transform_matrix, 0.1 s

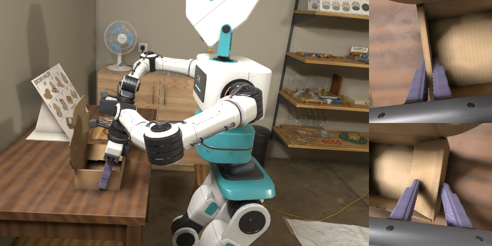R 450 -65 64, 26 26 -93, -4 -96 -28, 43. L 460 132 26, 25 -1 -97, -5 -100 -1, 9. Base. Camera 371 1118 604, -16 -93 -33, -99 14 9
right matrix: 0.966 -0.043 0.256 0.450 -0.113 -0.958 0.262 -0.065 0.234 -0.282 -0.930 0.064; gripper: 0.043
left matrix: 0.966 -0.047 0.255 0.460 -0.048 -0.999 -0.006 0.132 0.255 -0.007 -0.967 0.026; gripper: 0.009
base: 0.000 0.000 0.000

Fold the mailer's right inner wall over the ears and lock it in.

right matrix: 0.968 -0.045 0.247 0.451 -0.078 -0.989 0.124 -0.062 0.239 -0.139 -0.961 0.044; gripper: 0.036
left matrix: 0.970 -0.048 0.239 0.459 -0.047 -0.999 -0.010 0.133 0.240 -0.001 -0.971 0.014; gripper: 0.006
